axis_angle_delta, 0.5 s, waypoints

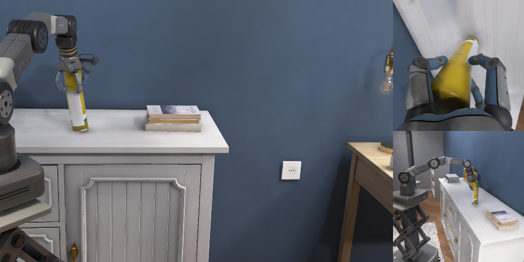R 542 306 1048, 31 19 -93, -92 30 -25, 54, tips 0 -35 122, 34 0 122, 0 33 122, -36 0 122. Camera -658 -1117 1462, 77 57 -29, 61 -79 5

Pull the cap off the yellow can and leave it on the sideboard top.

position: 0.6 -0.2 0.0; rotation: -0.91 0.41 0.01 1.0; gripper: 3.9; thumb: 0.0 0.2 -0.1; index: 0.0 0.0 0.0; middle: 0.0 -0.3 -0.1; ring: 1.3 0.0 -0.1
